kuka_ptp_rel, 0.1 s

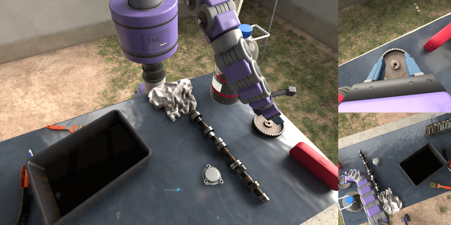R joints -15 29 4 10 54 16 77, 731 292 85, 19 64 -75, 96 -27 2, 53. Torso joints 174. Base. Camera 979 -230 693, -56 19 -80, 37 93 -4

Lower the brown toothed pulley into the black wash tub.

PTP_REL {A1 -0.02, A2 -0.06, A3 -0.04, A4 0.17, A5 0.35, A6 -0.13, A7 -0.49}
GRIP(60.4)
